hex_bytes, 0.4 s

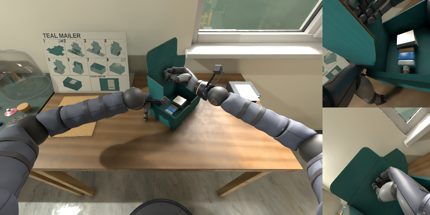R 21 336 479, -100 0 6, 6 0 100, 0, tips 15 49 119, 21 56 124, 5 55 122, -13 58 121, -27 60 109. L -66 505 422, 1 100 2, -6 2 -100, 77, tips 14 -1 124, 23 -93 125, 6 -92 125, -10 -40 66, -21 -39 59. Base. Head 0 49. Camera 1300, 0 75 66, 100 0 0

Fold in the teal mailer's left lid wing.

801809814800800800F727D86D38808148A684E7FE82E8258007CA8028017C88008008008008008008003588117F7802800800800800800800800800800800800800800800800800800
